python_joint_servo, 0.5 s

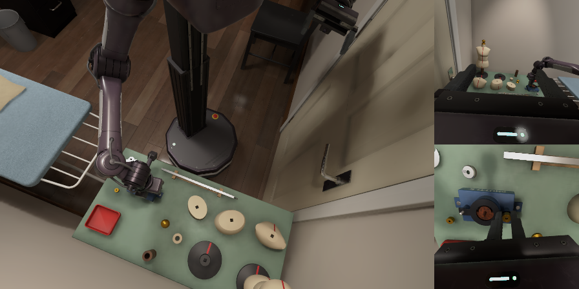R joints -22 19 33 86 -65 -60 86, 260 -455 63, 0 0 -100, 77 63 0, 14. L joints -38 29 38 140 -65 30 -135, 325 151 483, 40 -91 -7, -91 -41 10, 110. Torso joints 931. Base. Camera 500 -417 886, -26 31 -92, 63 77 8
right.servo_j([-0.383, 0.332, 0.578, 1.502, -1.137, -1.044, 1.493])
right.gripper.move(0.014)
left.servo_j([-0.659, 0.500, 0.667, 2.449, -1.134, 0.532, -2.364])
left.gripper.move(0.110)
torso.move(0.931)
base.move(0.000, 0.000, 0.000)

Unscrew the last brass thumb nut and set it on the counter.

right.servo_j([-0.472, 0.642, 0.297, 1.509, -1.105, -0.764, 0.722])
right.gripper.move(0.008)
left.servo_j([-0.658, 0.501, 0.665, 2.448, -1.133, 0.530, -2.363])
